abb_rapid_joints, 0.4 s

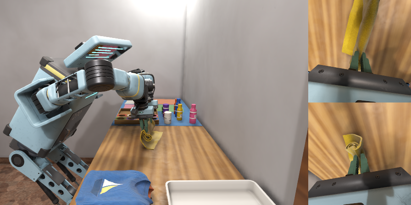R joints 150 27 -116 112 -77 62 -9, 486 -78 84, 12 12 -99, -99 6 -11, 8. L joints 135 30 -98 109 94 -76 -14, 493 76 82, 10 -12 -99, -99 5 -11, 9. Torso joints 305. Base. Camera 610 -1082 455, -8 97 -22, 100 8 2
T_ROB_R: MoveAbsJ [150.0,26.9,-115.8,111.5,-77.5,62.2,-8.7], vmax, fine, tool0;
T_ROB_R: g_MoveTo 8.4;
T_ROB_L: MoveAbsJ [134.6,30.4,-98.1,109.3,93.6,-76.5,-14.4], vmax, fine, tool0;
T_ROB_L: g_MoveTo 8.6;
Set_torso [304.9];
Set_base [0.0,0.0,0.0];

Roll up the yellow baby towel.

T_ROB_R: MoveAbsJ [149.8,27.2,-116.3,113.6,-78.9,61.3,-6.8], vmax, fine, tool0;
T_ROB_R: g_MoveTo 4.2;
T_ROB_L: MoveAbsJ [134.0,30.4,-98.5,110.5,92.6,-76.0,-13.0], vmax, fine, tool0;
T_ROB_L: g_MoveTo 4.4;
Set_base [0.1,0.1,0.0];
